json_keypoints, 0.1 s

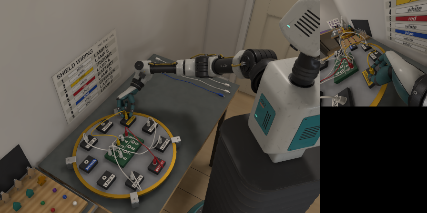R 449 -454 80, 9 76 -64, 100 -9 3, 11, tips 16 29 124, 15 66 126, 6 43 69, -10 41 61, -22 40 55. Base. Camera 525 516 1142, -17 -67 -72, -97 24 0
{"arm": {"points": [438.9, -545.4, 156.8, 434.0, -452.8, 79.1, 464.6, -455.5, 80.0], "thumb": [15.7, 29.0, 124.2], "index": [15.1, 66.1, 125.5], "middle": [6.3, 43.4, 69.1], "ring": [-9.7, 41.2, 60.6], "little": [-22.1, 39.9, 54.7]}, "base": [0.0, 0.0, 0.000]}

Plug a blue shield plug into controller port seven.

{"arm": {"points": [438.2, -550.2, 161.3, 433.3, -457.6, 83.6, 464.0, -460.3, 84.6], "thumb": [16.1, 28.6, 124.3], "index": [14.9, 65.3, 125.4], "middle": [6.3, 43.4, 71.7], "ring": [-9.7, 41.2, 61.9], "little": [-20.7, 38.6, 59.4]}}
